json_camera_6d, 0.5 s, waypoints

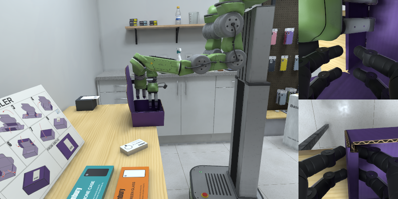R 25 42 1264, 3 98 19, 1 19 -98, 7, tips 18 -10 143, 18 13 143, -18 14 143, -18 -8 143. L -48 -28 1209, 1 64 77, 2 77 -64, 14, tips 19 15 146, 18 -15 146, -18 -17 146, -18 16 146. Base. Camera 404, -4 -96 -26
{"right": {"position": [0.025, 0.042, 1.264], "rotation": [0.999, -0.034, 0.000, 0.006, 0.191, -0.982], "gripper": 0.007, "thumb": [0.018, -0.010, 0.143], "index": [0.018, 0.013, 0.143], "middle": [-0.018, 0.014, 0.143], "ring": [-0.018, -0.008, 0.143]}, "left": {"position": [-0.048, -0.028, 1.209], "rotation": [1.000, -0.026, 0.003, 0.022, 0.768, -0.641], "gripper": 0.014, "thumb": [0.019, 0.015, 0.146], "index": [0.018, -0.015, 0.146], "middle": [-0.018, -0.017, 0.146], "ring": [-0.018, 0.016, 0.146]}, "base": [0.000, 0.000, 0.000]}

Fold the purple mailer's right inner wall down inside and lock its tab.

{"right": {"position": [0.024, 0.042, 1.265], "rotation": [0.999, -0.034, 0.001, 0.007, 0.190, -0.982], "gripper": 0.000, "thumb": [0.018, -0.005, 0.142], "index": [0.018, 0.006, 0.142], "middle": [-0.018, 0.006, 0.141], "ring": [-0.018, 0.002, 0.140]}, "left": {"position": [-0.053, -0.046, 1.254], "rotation": [1.000, -0.020, 0.006, 0.020, 0.837, -0.546], "gripper": 0.018, "thumb": [0.019, 0.017, 0.146], "index": [0.018, -0.017, 0.146], "middle": [-0.018, -0.017, 0.147], "ring": [-0.018, 0.017, 0.147]}, "base": [0.000, 0.000, 0.000]}
